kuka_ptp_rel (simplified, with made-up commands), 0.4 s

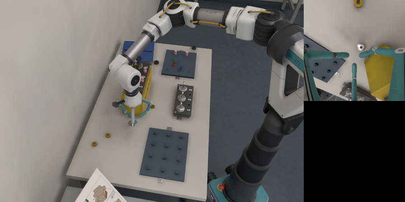R joints 79 56 -102 82 -91 71 -41, 514 -315 33, -7 3 -100, -38 -92 0, 32, tips 0 -23 165, 19 11 165, -19 11 164. Torso joints 481. Base. Camera 743 461 1063, -25 -63 -74, -94 35 2

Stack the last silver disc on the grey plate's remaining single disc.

PTP_REL {A1 -0.99, A2 0.77, A3 -0.19, A4 -0.47, A5 -2.44, A6 -3.30, A7 0.91}
GRIP(38.7)
SET_thumb({thumb_x 0.0, thumb_y -1.8, thumb_z 2.1})
SET_index({index_x 3.8, index_y 1.9, index_z 3.0})
SET_middle({middle_x -2.9, middle_y 1.9, middle_z 3.0})
